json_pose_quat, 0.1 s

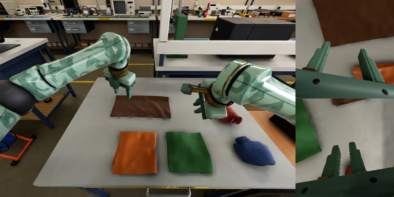R 484 -188 952, 47 0 -88, 88 0 47, 18. L 578 110 943, 17 6 -98, -43 -89 -13, 54. Base. Head 0 43. Camera 197 0 1268, 73 0 -68, 0 -100 0
{"right": {"position": [0.484, -0.188, 0.952], "rotation": [0.174, 0.686, 0.686, 0.171], "gripper": 0.018}, "left": {"position": [0.578, 0.110, 0.943], "rotation": [0.049, -0.970, 0.226, -0.075], "gripper": 0.054}, "base": [0.000, 0.000, 0.000], "head": [0.000, 0.752]}

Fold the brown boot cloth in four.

{"right": {"position": [0.484, -0.188, 0.953]}, "left": {"position": [0.590, 0.089, 0.941], "rotation": [0.035, -0.984, 0.166, -0.058], "gripper": 0.055}}
